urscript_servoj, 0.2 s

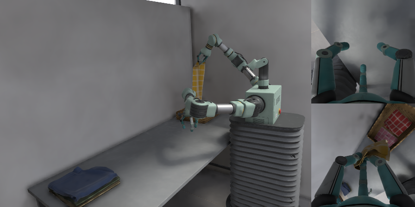R joints 133 24 -80 50 -141 130 -20, 607 -248 1340, 59 0 -81, -81 1 -59, 0, tips 0 -11 148, 4 4 148, -6 4 148. L joints 105 59 -93 116 -118 116 28, 427 301 937, 0 0 -100, 98 18 0, 76, tips 0 46 147, 40 -23 147, -41 -23 147. Torso joints 269. Base. Camera -307 1622 1492, 60 -77 -24, -80 -59 -8
servoj([2.3141, 0.4192, -1.3985, 0.8701, -2.4547, 2.2624, -0.3556]) # right
rq_move(255) # right
set_thumb([0.000, -0.011, 0.148]) # right
set_index([0.004, 0.004, 0.148]) # right
set_middle([-0.006, 0.004, 0.148]) # right
servoj([1.8251, 1.0371, -1.6293, 2.0211, -2.0667, 2.0317, 0.4856]) # left
rq_move(118) # left
set_thumb([0.000, 0.046, 0.147]) # left
set_index([0.040, -0.023, 0.147]) # left
set_middle([-0.041, -0.023, 0.147]) # left
set_torso([0.269])
set_base([0.000, 0.000, 0.0000])

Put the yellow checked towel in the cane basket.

rq_move(156) # right
set_thumb([0.000, 0.026, 0.120]) # right
set_index([-0.036, -0.020, 0.102]) # right
set_middle([0.034, -0.020, 0.103]) # right
set_middle([-0.040, -0.023, 0.147]) # left
set_base([0.003, -0.006, 0.0012])
